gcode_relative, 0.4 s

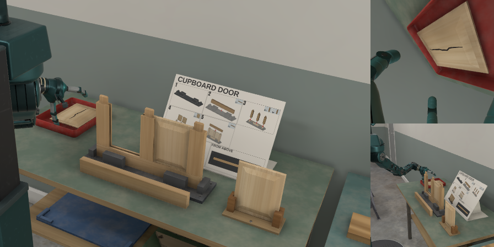R 707 228 105, 76 -12 -64, -19 90 -38, 148, tips 0 -67 152, 96 56 136, -60 35 153. Base. Camera -790 -653 905, 86 23 -46, 29 -95 7

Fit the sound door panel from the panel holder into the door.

G91 G1 X-4.5 Y0.8 Z43.6 A0.1 B1.2 C0.0 S147.8
